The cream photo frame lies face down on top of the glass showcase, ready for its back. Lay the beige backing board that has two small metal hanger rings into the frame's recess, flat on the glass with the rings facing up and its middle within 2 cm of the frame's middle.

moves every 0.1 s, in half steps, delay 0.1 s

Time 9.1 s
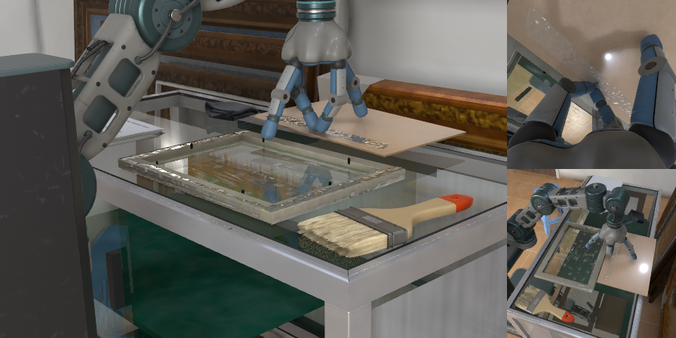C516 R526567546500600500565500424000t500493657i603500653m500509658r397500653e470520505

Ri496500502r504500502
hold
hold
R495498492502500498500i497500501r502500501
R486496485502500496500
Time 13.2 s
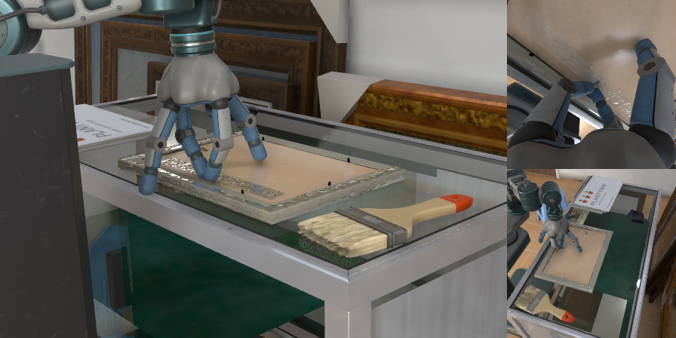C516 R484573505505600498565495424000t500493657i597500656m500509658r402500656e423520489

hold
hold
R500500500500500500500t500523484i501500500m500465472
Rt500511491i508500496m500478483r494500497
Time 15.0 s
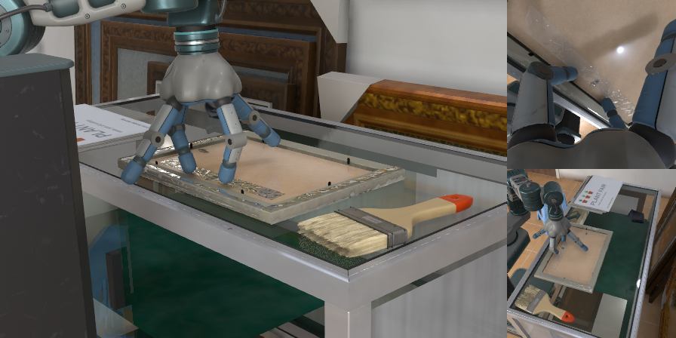C516 R484573505503600496565495424063t500457657i624500638m500540657r376500638e424519490

Rt500501501
R500506500
R500504500
R504494502t500501500
R509478505500500498500
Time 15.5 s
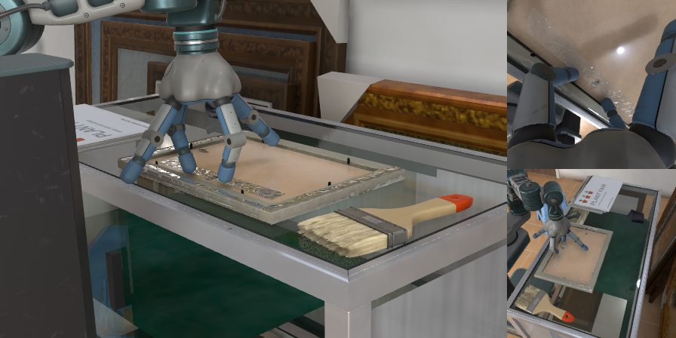C516 R484573505503600497565496424062t500459658i624500638m500540657r376500638e423519490

R520452516503500494500
R529432525507500489500t500501499
R538430532512500483500
R544436537518500478500
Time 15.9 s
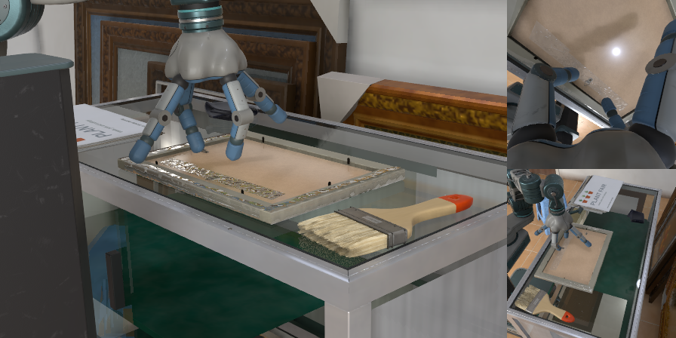C516 R488563509507600499565495424061t500460658i624500638m500540657r376500638e423512494

R544444537521500475500
R546454537521500475500
R540464534520500478500
R533472528518500480500
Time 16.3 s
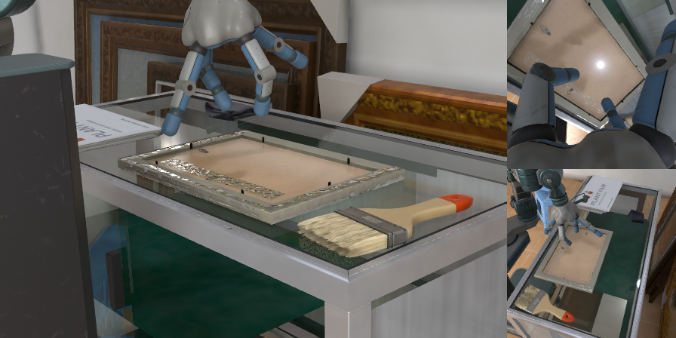C516 R498551517524596513564495423060t500460657i624500638m500540657r376500638e422507495

R524482519512500485500
R515490512507500491500
R507494505504500496500
R502498502
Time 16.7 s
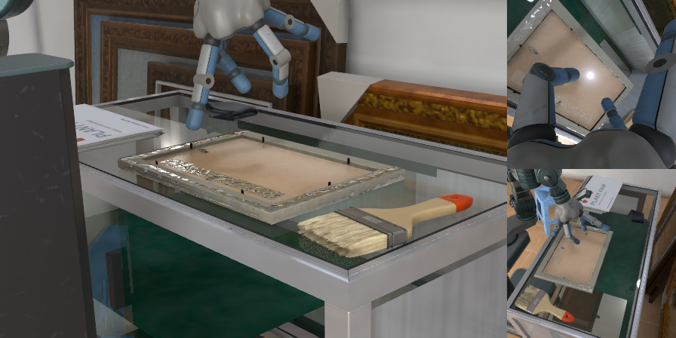C516 R504547522534592522563495423060t500460657i624500638m500540657r376500638e421508495

hold
hold
hold
hold
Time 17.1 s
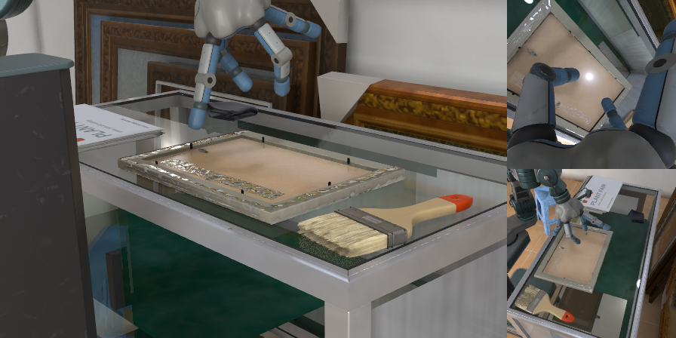C516 R504547522534591522563495423060t500460657i624500638m500540657r376500638e420508495

hold
hold
hold
hold
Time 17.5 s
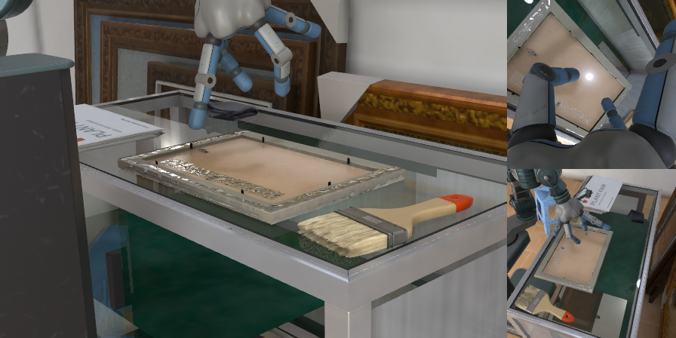C516 R504547522535591522563495423060t500460657i624500638m500540657r376500638e420508495

hold
hold
hold
hold
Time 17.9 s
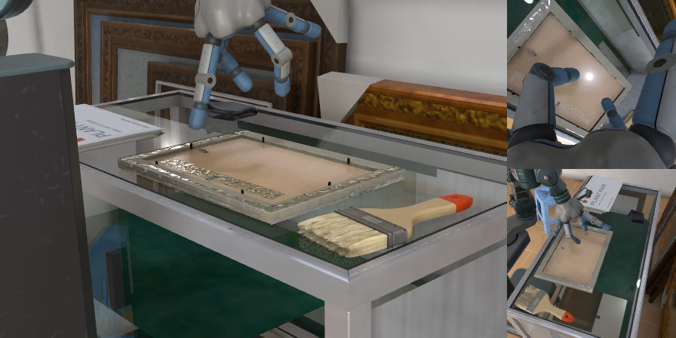C516 R504547522534591522563495423060t500460657i624500638m500540657r376500638e420508495

done
